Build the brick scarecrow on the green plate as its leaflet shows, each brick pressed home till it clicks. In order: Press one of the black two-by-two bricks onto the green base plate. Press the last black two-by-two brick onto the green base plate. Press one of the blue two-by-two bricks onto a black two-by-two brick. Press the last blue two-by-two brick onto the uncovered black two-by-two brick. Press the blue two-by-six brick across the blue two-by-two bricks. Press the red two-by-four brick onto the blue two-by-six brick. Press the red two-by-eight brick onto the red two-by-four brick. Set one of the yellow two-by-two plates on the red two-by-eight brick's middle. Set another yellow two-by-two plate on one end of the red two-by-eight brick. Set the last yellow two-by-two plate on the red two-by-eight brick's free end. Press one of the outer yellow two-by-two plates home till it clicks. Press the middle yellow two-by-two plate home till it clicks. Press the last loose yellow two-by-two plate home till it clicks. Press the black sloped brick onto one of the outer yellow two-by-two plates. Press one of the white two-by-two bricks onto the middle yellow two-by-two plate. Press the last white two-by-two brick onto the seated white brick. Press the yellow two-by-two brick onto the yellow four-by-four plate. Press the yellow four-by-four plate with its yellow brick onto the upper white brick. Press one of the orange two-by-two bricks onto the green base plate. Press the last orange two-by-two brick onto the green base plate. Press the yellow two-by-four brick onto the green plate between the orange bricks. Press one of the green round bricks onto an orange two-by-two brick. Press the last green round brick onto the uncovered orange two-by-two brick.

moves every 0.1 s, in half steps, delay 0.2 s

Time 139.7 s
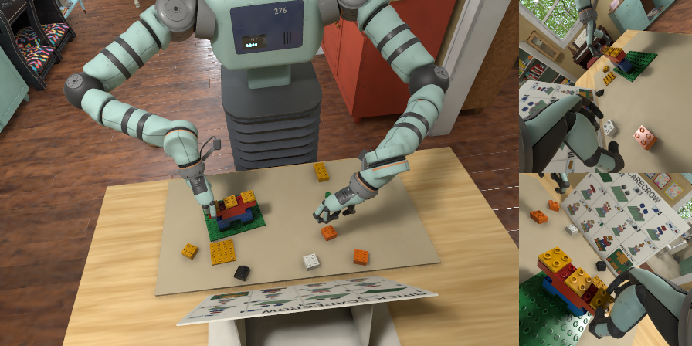C548 R457675378503599516528515405016t514520590i514560591m505538554e384613426 L533675365500600500595500530028t513489590i513433591m505463562e596626431

R500496502i500502500 L414474538
R500494502t500498500i500502500 L407472541
R500488502t500497500i500503500 L405472543
R498472500t498493500i499506500m500499504 L403472543
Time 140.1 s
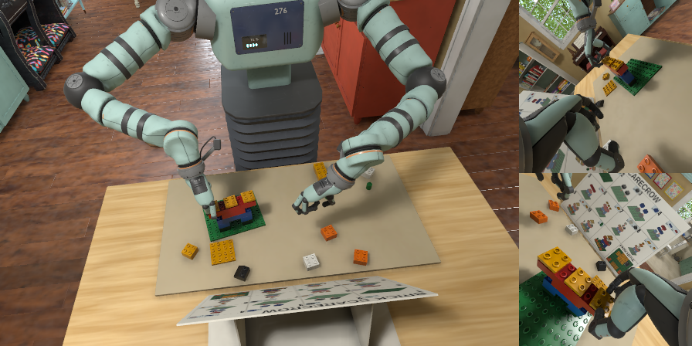C548 R457675378503599516528515405018t514519590i514561591m505538554e384613426 L519671371500600500595500530028t513489590i513433591m505463562e593626428

R491460493498498500500m500500505 L405472543
R468468475492490499500t499496500m500500505 L409472541
R444486454488484501500m500500504 L418476538
R431502443488482501500m500499503 L441488526
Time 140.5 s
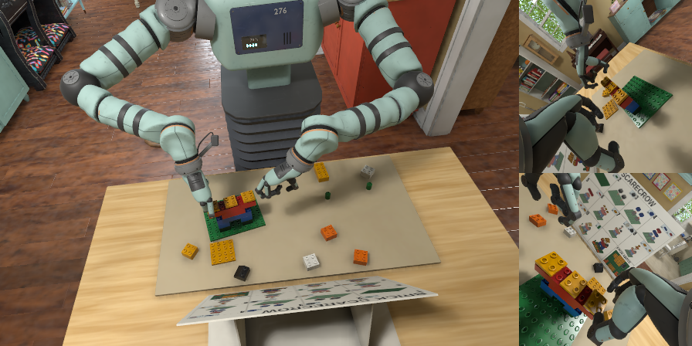C548 R456670377503599516529514405026t513513590i513566591m505537557e382610426 L497665380501600500595500530028t513489590i513433591m505463562e583625422

R430510441486480501500e486486515 L466502517
R433512443486480501500m500500501 L487502509
R441512450488482503500
R457514466490488503500 L504498502
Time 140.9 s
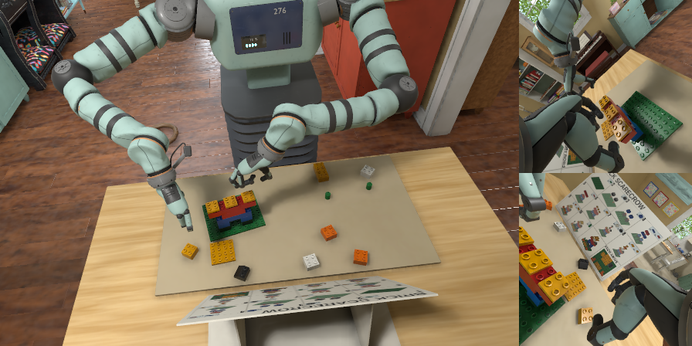C548 R442670364502600507542506409028t512511590i513567591m505536562e378605430 L483663386501600500595499530028t513489590i513433591m505463562e574624419

R478514482494494501500
R492508495
hold
R502498502
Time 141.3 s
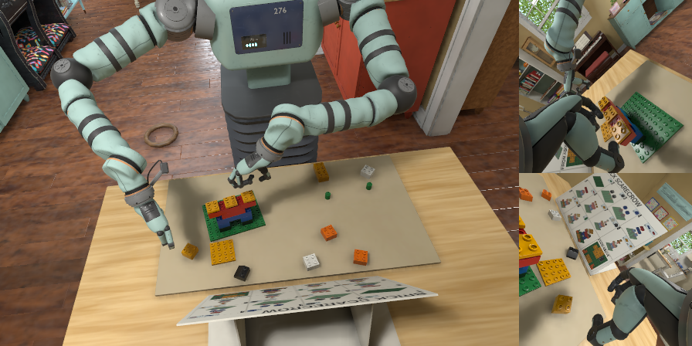C548 R432674356500600500550500414028t512511590i513567591m505537562e378606431 L483664386500600500595500530028t513489590i513433591m505463562e573624419

hold
R502496502
hold
hold
L504496502
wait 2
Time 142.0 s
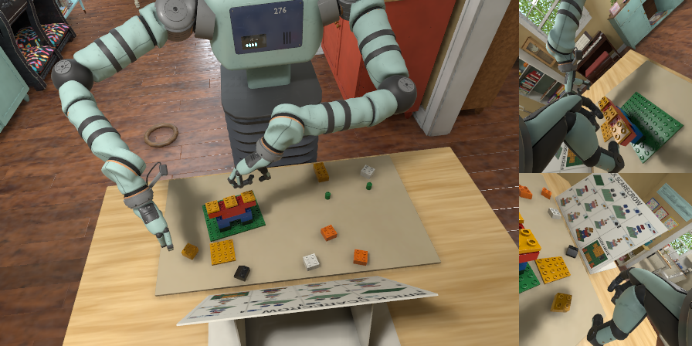C548 R431675355500600500550500414028t512511590i513567591m505537562e378606431 L483664386500600500595500530028t513489590i513433591m505463562e573624419

L502498502
hold
Lt500500501i500499502m500500501
Lt501504507i500494508m500500510
Lt502510512i502487512m499492527
Lt501517511i503484510m498468539
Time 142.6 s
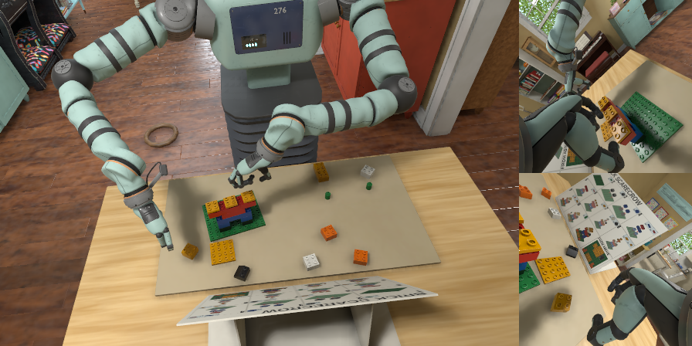C548 R431675355500600500550500414028t512511590i513567591m505537562e378606431 L483664386500600500595500530029t513489591i513432592m505463563e573624419

Lt499517505i504488504m499450530
Lt500511501i503495501m500457514
Lt499505500i502497500
Lt499502500m500491499
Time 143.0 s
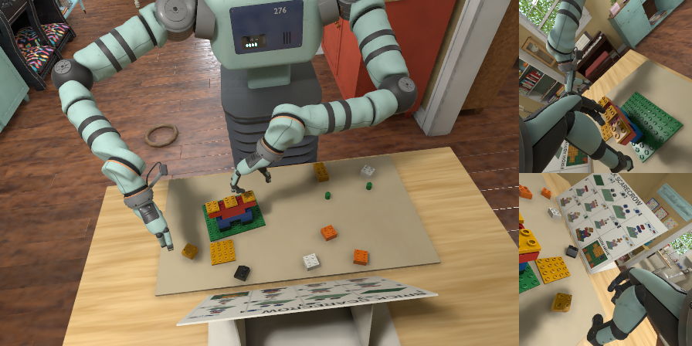C548 R431675355500600500550500414028t512511590i513567591m505537562e378606431 L483664386500600500595500530075t514507603i516413604m503426606e573624419

hold
L502498502t500491501i500507501m500504500
L502502502t500488501i500512501m500511500
L502504504t500489500i500511500m500512500
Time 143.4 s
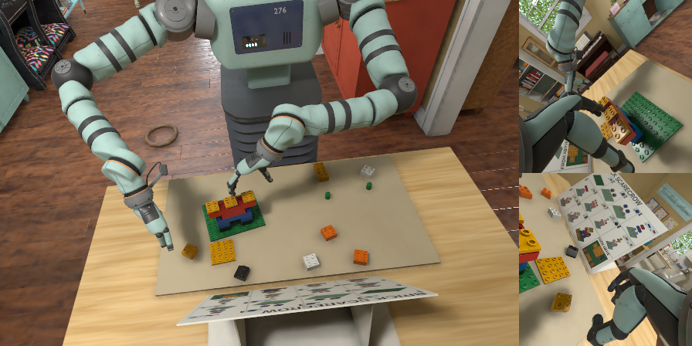C548 R431675355500600500550500414028t512511590i513567591m505537562e378606431 L483664386500600500595500530080t513510603i518412605m504411605e573624419

L502504504t500488500i500507499m500512500
L502504502t500487500i500507499m500512500
L502504502t500487500i500511500m500512500
L502502502t500488500i500511500m500512500
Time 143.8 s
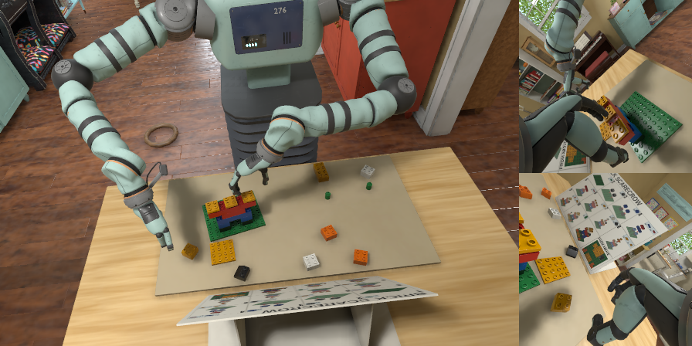C548 R431675355500600500550500414028t512511590i513567591m505537562e378606431 L483665386500600500595500530056t513495604i517425605m504426605e573625419

L502502502t500490500i500512500m500512500
L502504502t500491500i500512500m500512500
L502504502t500499500i500504500m500501500
Lt500496499i500504499m500502499
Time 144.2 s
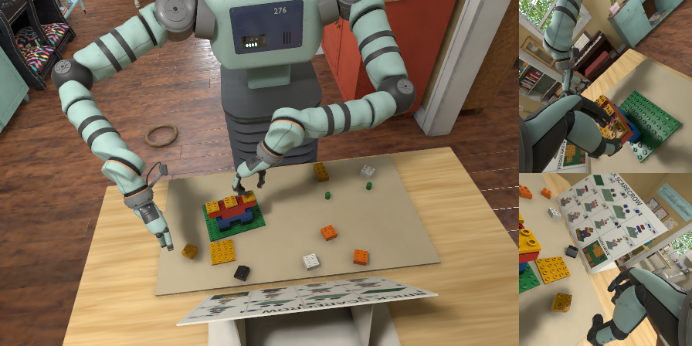C548 R431675355500600500550500414028t512511590i513567591m505537562e378606431 L483666386500600500595500530027t513480605i517440606m504441605e573626420

L502498502t500498500i500504500m500504500
Lt500497500
Lt500497500
Li500502499m500501499
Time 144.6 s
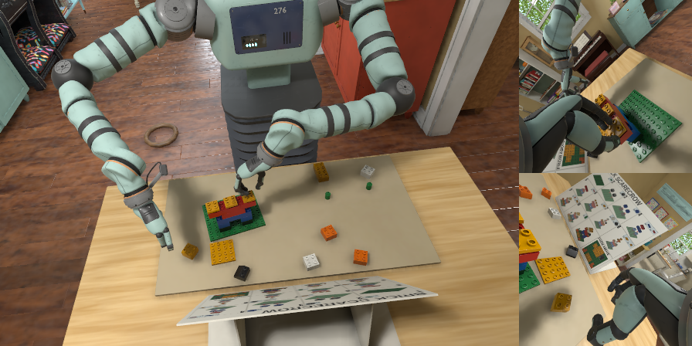C548 R431675355500600500550500414028t512511590i513567591m505537562e378606431 L483667386500600500595500530018t513477604i517446605m504446605e573626420

L502502502i500501500m499500500
L502512502t500498499i500503499m500501499
L502520502t499500500i501500500m500500501
L504524502t500499500i500501500m500501500
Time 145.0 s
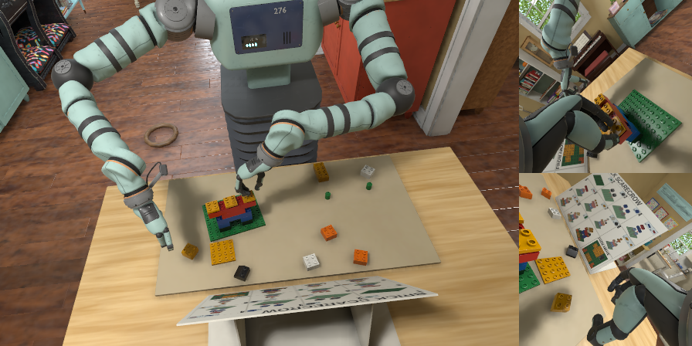C548 R431675355500600500550500414028t512511590i513567591m505537562e378606431 L483668386500600500595500530013t513474604i517448605m503448605e573627420

L504520502t500495499i500503499m500502499
L504516504t500500501i500498501m500498501
L504506502t500501501
L506486503i500496501m500497503
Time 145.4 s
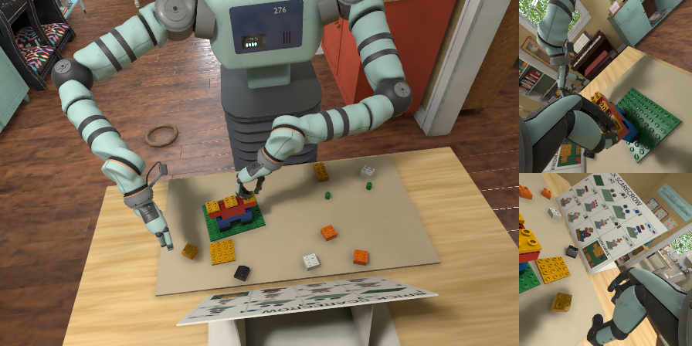C548 R431675356500600500550500414028t512511590i513567591m505537562e378606431 L483671386500600499595501530008t513471604i517451604m504450603e573629421

L496472500
L471476493
L453488489i500501500m500501500
L451498489i500501500m500501499
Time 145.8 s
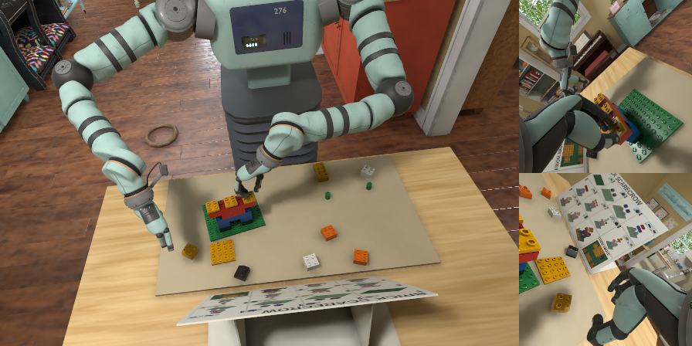C548 R431675355500600500550500414028t512511590i513567591m505537562e378606431 L483669385500600500595500530013t513473605i518447605m503447606e572627420

L461504490
L482508496500500502500
L498512500
L502518502
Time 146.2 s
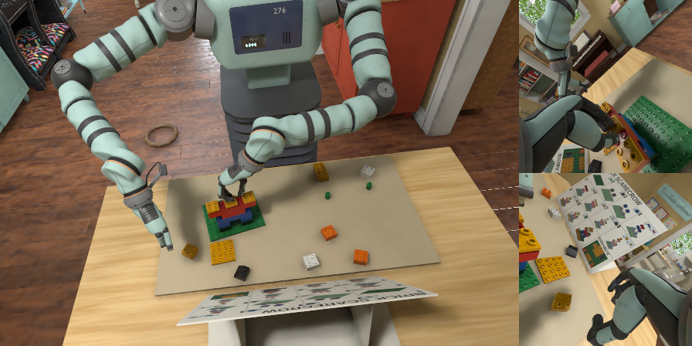C548 R431675355500600500550500414028t512511590i513567591m505537562e378606431 L472669382500600500595499530013t513473605i517448605m504448605e562626418

L504520502
L504516502
L504506502m500498502
L504486502i501498501
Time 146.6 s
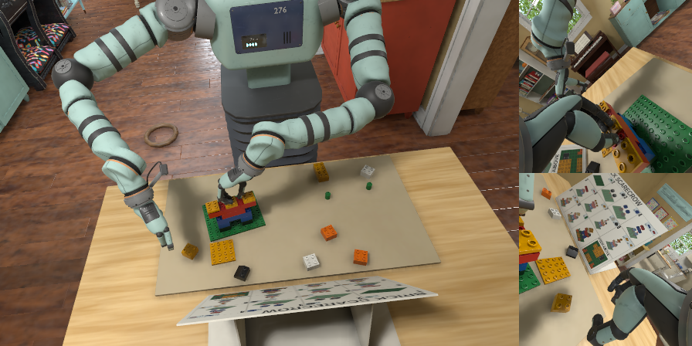C548 R431675356500600500550500414028t512511590i513567591m505537562e378606431 L472671382499600500595501530012t513473605i517449605m503449604e561627419

L496472500
L473476493
L455490489
L449498489m500501500
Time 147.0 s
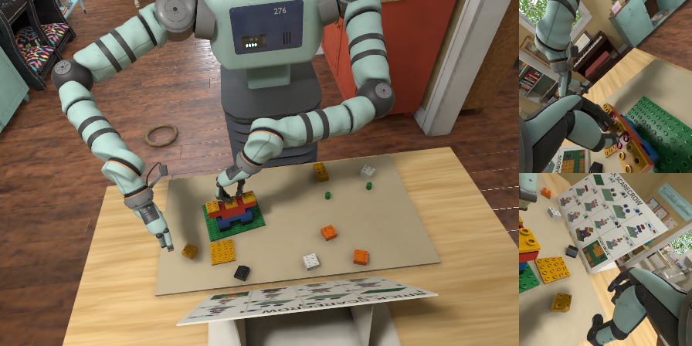C548 R431675355500600500550500414028t512511590i513567591m505537562e378606431 L470668382500600500595500530013t513473605i518447606m503447606e561626418

L459502490
L482508494
L498514500
L504518502
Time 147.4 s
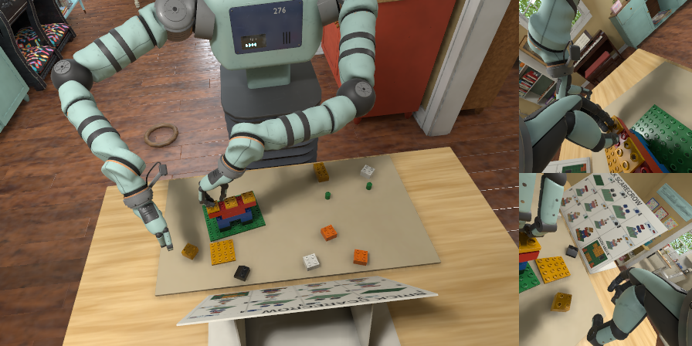C548 R431675355500600500550500414028t512511590i513567591m505537562e378606431 L461668379500600501595500530013t513473605i518447606m503448606e549624417

L504520504i499500500m500499500
L504516504i499499500
L504506502
L504486502
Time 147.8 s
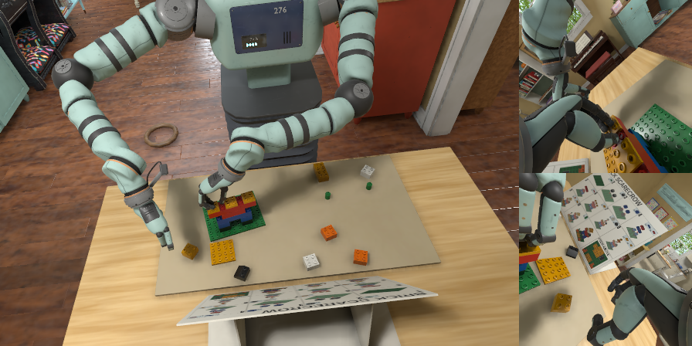C548 R432675355500600500550500414028t512511590i513567591m505537562e378606431 L460671379499600500595501530012t513473605i518449605m503449604e548625418

L504472502i500498500m500498502
L504474502
hold
L502492504i500501500m500501499
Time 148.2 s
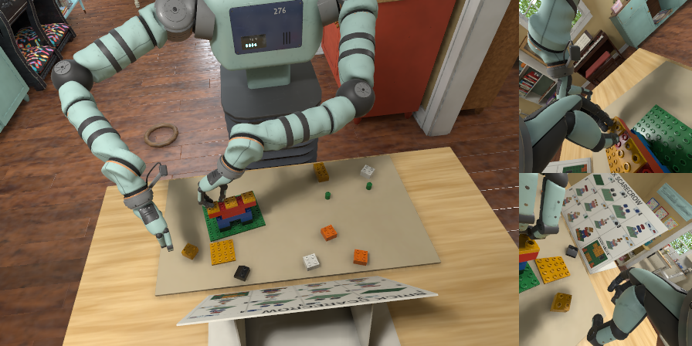C548 R431675355500600500550500414028t512511590i513567591m505537562e378606431 L460668379500600500595500530013t513473605i517448605m503447606e549624417

hold
hold
hold
L533498511
L562498520
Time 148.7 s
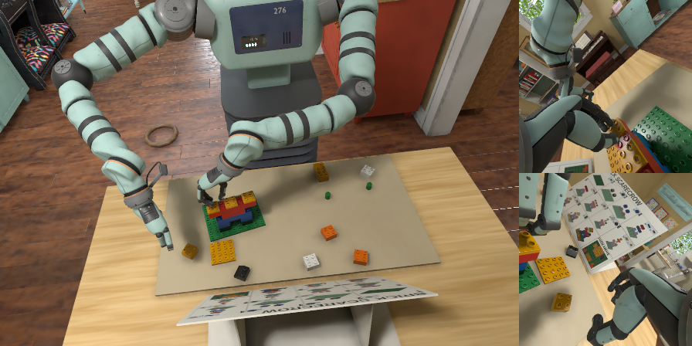C548 R431675355500600500550500414028t512511590i513567591m505537562e378606431 L460667379500600500595500530013t513473605i517448605m503448605e549623417

L576498526
L578498526
L572502525
L560508522
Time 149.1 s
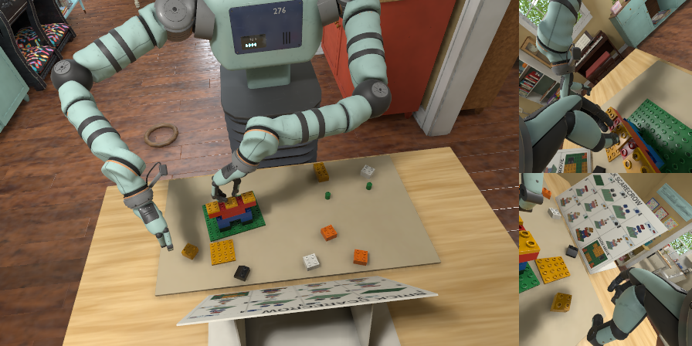C548 R431675355500600500550500414028t512511590i513567591m505537562e378606431 L469667381500600500595501530012t513473605i517448605m503448605e561625418

L535512514
L512514505
L504520502
L502524502
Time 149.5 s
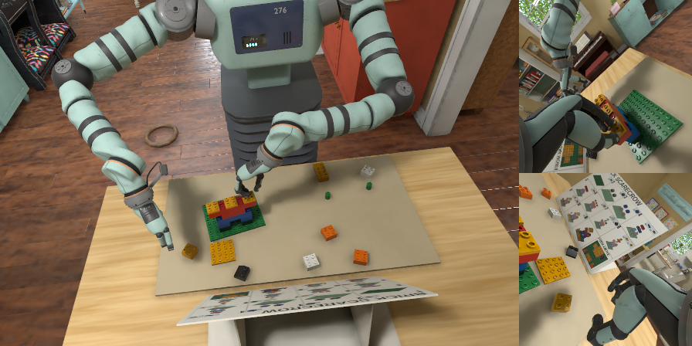C548 R431675355500600500550500414028t512511590i513567591m505537562e378606431 L483669386499600500595501530012t513473605i517448605m503448605e573628421

L504518502m500499501
L506512503i501497501
L506492503m500497503e498502500
L504474502i501497501m500497503
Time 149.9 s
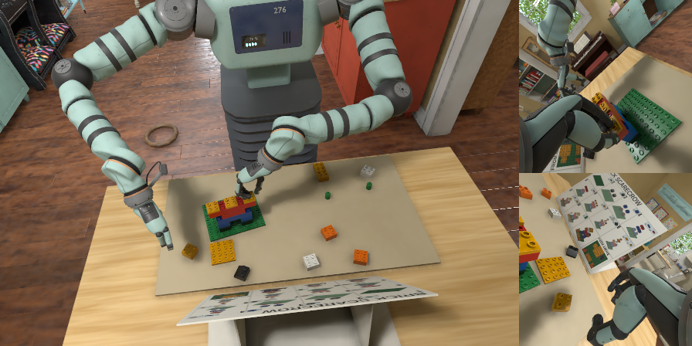C548 R431675356500600500550500414028t512511590i513567591m505537562e378606431 L483671386499600499595501530010t513473605i517450604m503450603e573629421

L502472502
L502480504m500501500
Li500501500m500501499
hold
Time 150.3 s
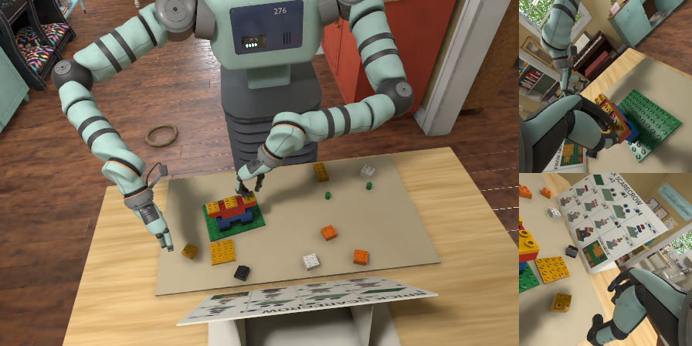C548 R431675355500600500550500414028t512511590i513567591m505537562e378606431 L483668386500600500595500530014t513473605i518447605m503447606e573628421

hold
hold
R516500498500508500500t501495504i499506505 L521498510500496500500t500505500i500495500m500495500
R531506495500516500500t500490509i499512511 L542498522500490500500t500511500i500489500m500490500
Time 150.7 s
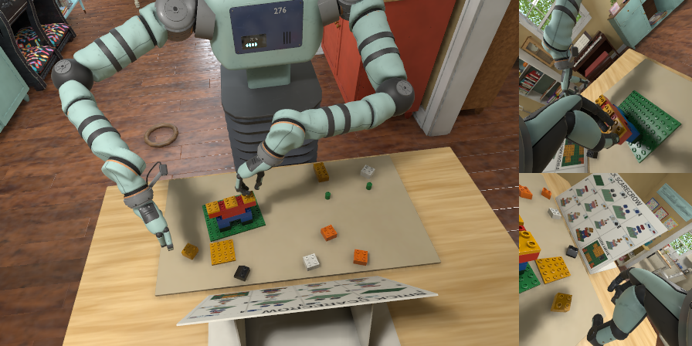C548 R431675355500600500550500414028t512511590i513567591m505537562e378606431 L483667386500600500595500530013t513473605i518448605m503448605e573627421

R545510492500524500500t500489510i500508510 L563502534500484500500t500515500i500485500m500486500
R555512489500532502500t500493507 L580508542500482500500t500517500i500483500m500483500
R562514486498536502500t500497503i501502502 L588514545500482500500t500518500i500482500m500483500
R562516484498536500500 L590516545502480500500m500487500
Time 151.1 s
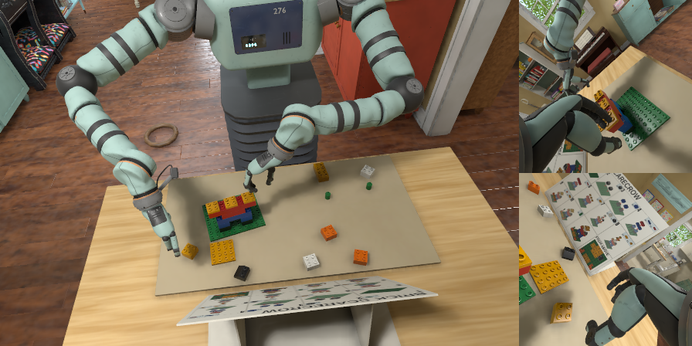C548 R437677354501600501540500408042t513502599i512578601m505537562e381610428 L492668390500600500593500537032t513483605i518438606m503438605e582628424

R562516486498536500500 L590518543502482500500m500493500
R560516486498536502500t500499500 L590522541500484498500
R560516486500536502500 L590524541500484498500
R562516486500536500500 L591524539502484500500
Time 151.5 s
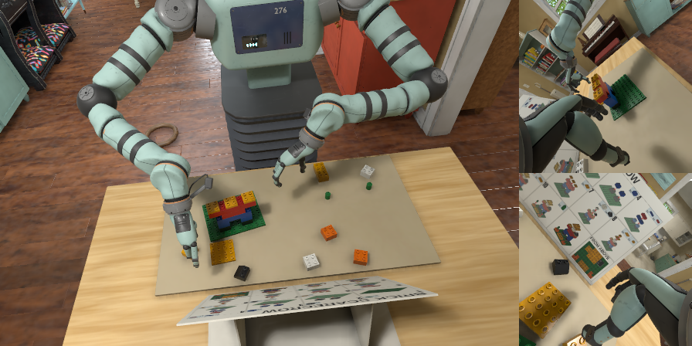C548 R450681350501600500514500401046t513500602i513580603m505537562e392620421 L511671400499600500586501550066t513500605i518421606m503421605e600631437

R562516486498536500500 L591526539502484500500
R560516486498536502500 L589526539500486498500
R556514487500536502500 L589526537500486498500
R551514489500532500500e582512480 L589526535500484500500
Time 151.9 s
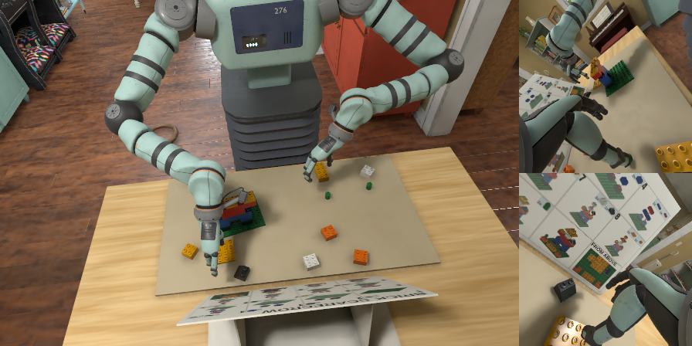C548 R462685347501600500489500401047t513499602i513580603m505537562e408629415 L529676407499600500580501560068t513501605i518420606m503420605e616628455

R537518492500522500500 L589526537500484500500
R521518496500512502500 L589524535500484498500
R508510501 L583522532500484498500
R500500502498502500500 L573520529500484498500
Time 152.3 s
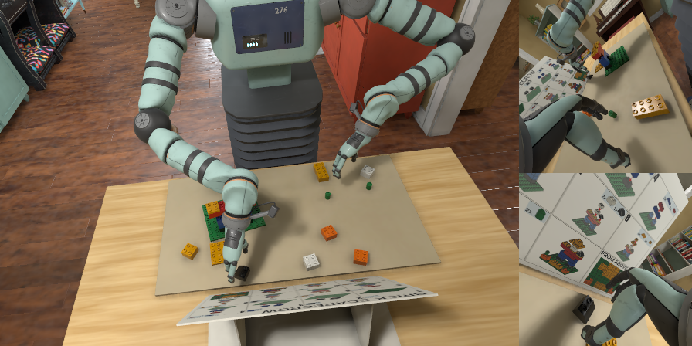C548 R475689343500600501463501407047t513499602i513580603m505537562e425632411 L552684416499600500572501570068t513501605i518420606m503420605e626620474

L550518521500488500500
R498498502 L527518511500494500500
L512512505
L502502502
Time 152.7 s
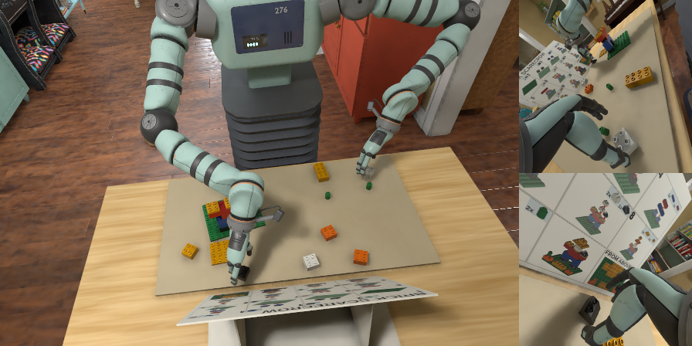C548 R476691343500600500461500408047t513499602i513580603m505537562e427633411 L568689422499600499564501577068t513501605i518420606m503420605e630611485

hold
hold
hold
hold
R496496502 L496496502
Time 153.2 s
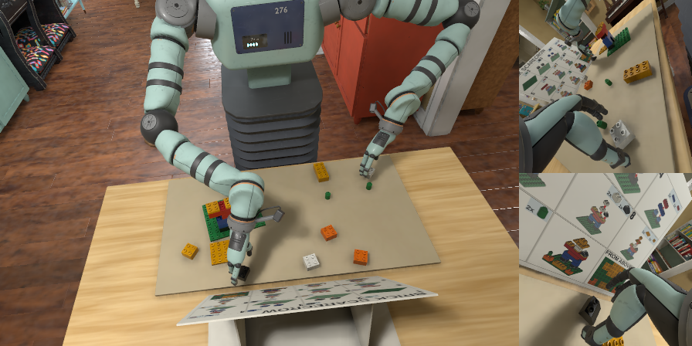C548 R476691343500600500461500408047t513499602i513580603m505537562e427633411 L570691423500600500563500578068t513501605i518420606m503420605e630611486

R494498501 L494496501
R496498502
hold
hold
hold
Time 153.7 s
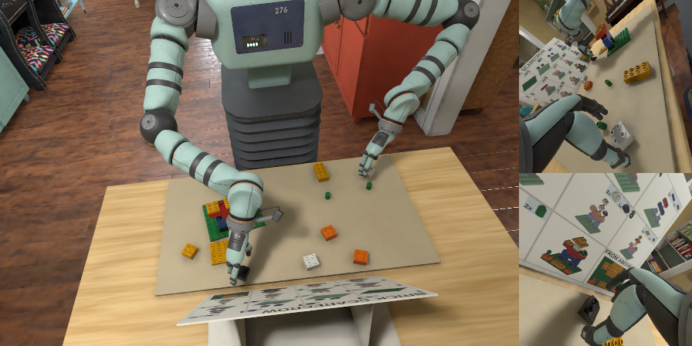C548 R476691343500600500461500408047t513499602i513580603m505537562e427633411 L569690423500600500563500578068t513501605i518420606m503420605e630612486

Rt500498501i501502501m500500508
Rt500495502i503506502m499507525
Rt500493501i504505502m498531539
Rt500493500i504504501m499549532
Ri502503500m499544516
hold
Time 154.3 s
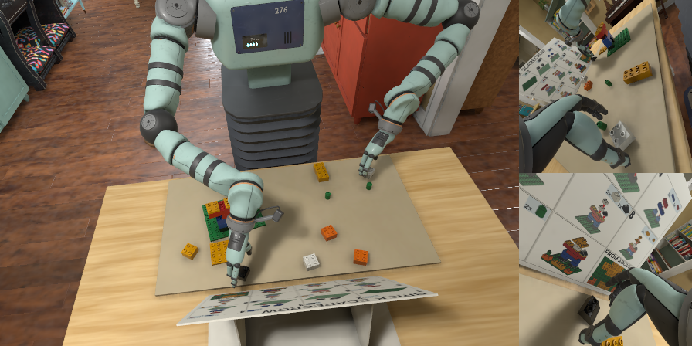C548 R476691343500600500461500408059t513494604i516586605m504544589e427633411 L569690423500600500563500578068t513501605i518420606m503420605e630612486

Rm500510500
hold
hold
hold
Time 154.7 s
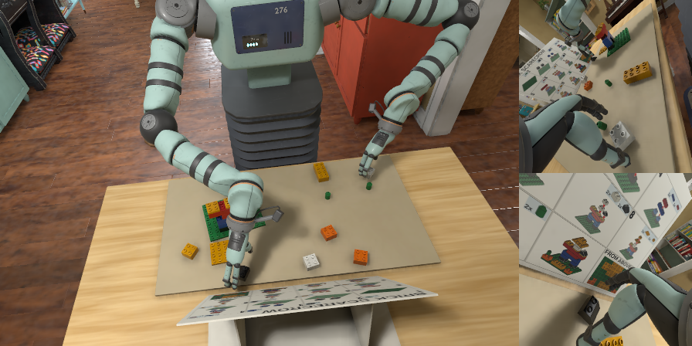C548 R476691343500600500461500408080t513489603i518588605m503588606e427633411 L569690423500600500563500578068t513501605i518420606m503420605e630612486

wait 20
R498500502t500510502i500495501m500495500
R498506502t500516502i500489501m500489500
R498516502t500515501i500490500m500489500
R498524502t500511500i500493499m500489500
R498522502t500509499i500493499m500489499
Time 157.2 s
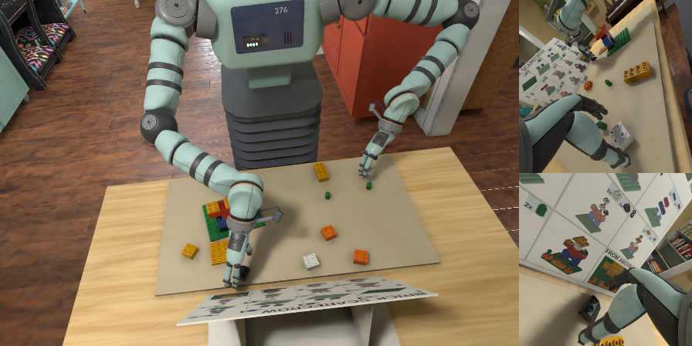C548 R476692343500600500461500408073t513498605i517582606m503584606e427633411 L569690423500600500563500578068t513501605i518420606m503420605e630612486

R498516504t500512500i500489500m500488500
Rt500512500i500489500m500488500
R498500502t500511500i500488500m500488500
Rt500503500i500493500m500494500
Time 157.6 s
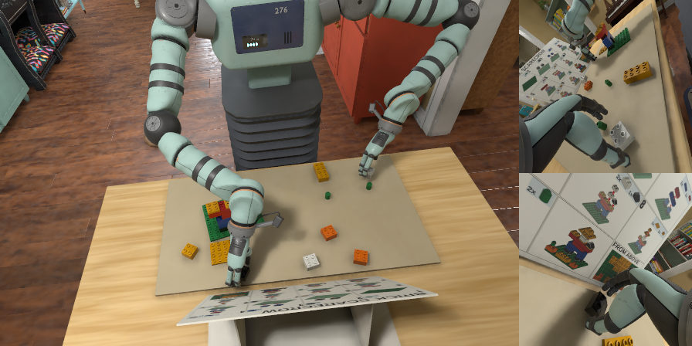C548 R476697343500600500461500408045t513512605i517570605m503570605e429635412 L569690423500600500563500578068t513501605i518420606m503420605e630612486

R498492502t500506498i500495499m500498499
R497474506t501518495i500490497m500495498
R495454514500494500500t503528490i500484495m500492497
R491450533500482498500t503527490i500483495m500491497e445488503
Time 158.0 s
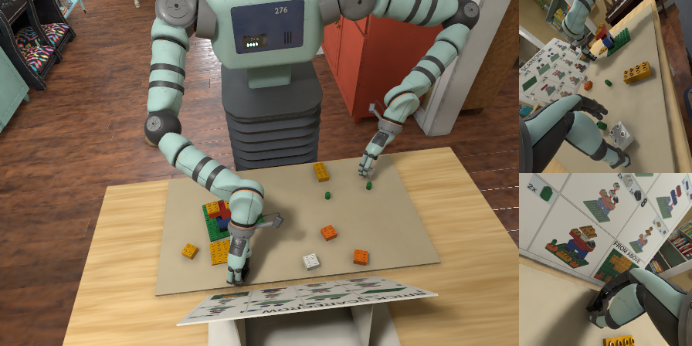C548 R475697343500600500461500408029t513519605i517560606m503561605e429635412 L569690423500600500563500578068t513501605i518420606m503420605e630612486

R485452553500470500500t503527490i499481495m500489497e427486511
R478444560500466500500i499481494e418480516
R472432557502464500500
R468422555502462500500
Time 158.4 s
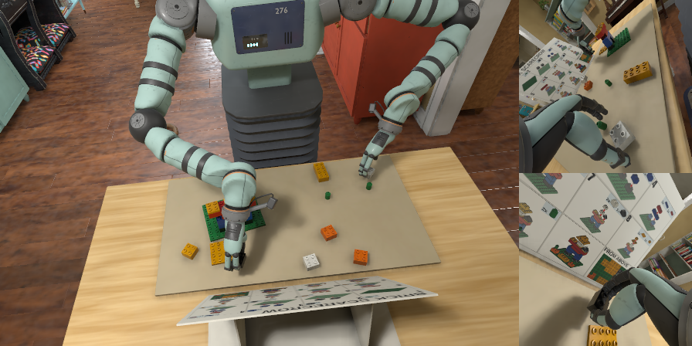C548 R474687350500600499473499404026t513522604i518560605m503560605e417633413 L569690423500600500563500578068t513501605i518420606m503420605e630612486

R468418555502464500500
R466426557502464500500
R464438559502464500500
R462466562502464500500
